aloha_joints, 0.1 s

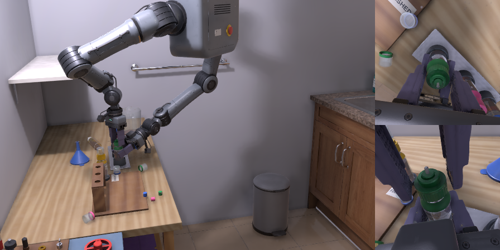R joints 13 2 -67 61 -13 5 7, 323 236 62, 24 90 -37, 97 -26 0, 40. L joints 58 50 -99 111 -64 -31 46, 321 234 119, 0 0 -100, 99 -17 0, 45. Torso joints 657. Base. Camera -843 1400 717, 53 -79 -31, -84 -55 -3
[1.007, 0.878, -1.726, 1.943, -1.118, -0.538, 0.802, 0.48, 0.225, 0.028, -1.169, 1.067, -0.221, 0.086, 0.130, 0.43, 0.657, 0.000, 0.000, 0.000]

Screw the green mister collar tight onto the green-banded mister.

[1.010, 0.878, -1.728, 1.946, -1.118, -0.537, 0.962, 0.05, 0.224, 0.031, -1.168, 1.076, -0.222, 0.080, 0.132, 0.33, 0.655, 0.000, 0.000, 0.000]
